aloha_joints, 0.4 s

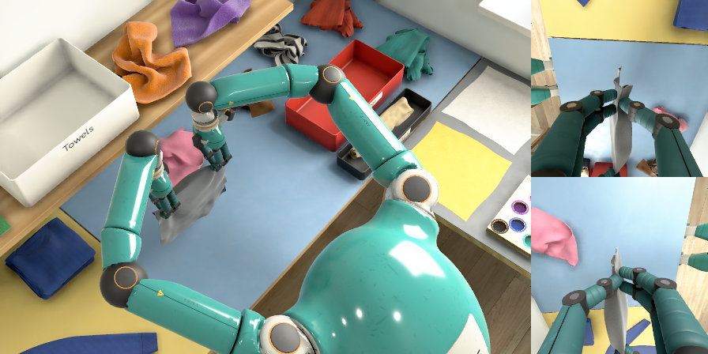R joints 132 47 -77 78 -71 99 62, 548 -56 230, -4 1 -100, -100 0 4, 0, tips 0 -5 143, 12 7 145, -12 6 145. L joints 131 57 -79 84 -71 98 58, 551 120 231, -2 0 -100, 100 0 -2, 1, tips 0 8 144, 12 -11 146, -12 -10 145. Torso joints 357. Base. Camera -251 590 1614, 40 -41 -82, -75 -65 -4
[2.291, 0.986, -1.378, 1.463, -1.244, 1.718, 1.004, 0.01, 0.000, 0.008, 0.144, 0.012, -0.011, 0.146, -0.012, -0.010, 0.145, 2.302, 0.820, -1.350, 1.364, -1.247, 1.727, 1.079, 0.00, 0.000, -0.005, 0.143, 0.012, 0.007, 0.145, -0.012, 0.006, 0.145, 0.357, 0.000, 0.000, 0.000]

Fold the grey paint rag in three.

[2.289, 0.996, -1.375, 1.486, -1.242, 1.714, 1.017, 0.00, 0.000, 0.002, 0.141, 0.012, -0.004, 0.144, -0.012, -0.004, 0.143, 2.301, 0.828, -1.348, 1.387, -1.245, 1.723, 1.094, 0.00, 0.000, 0.000, 0.141, 0.012, 0.002, 0.143, -0.012, 0.000, 0.143, 0.357, 0.000, 0.000, 0.000]
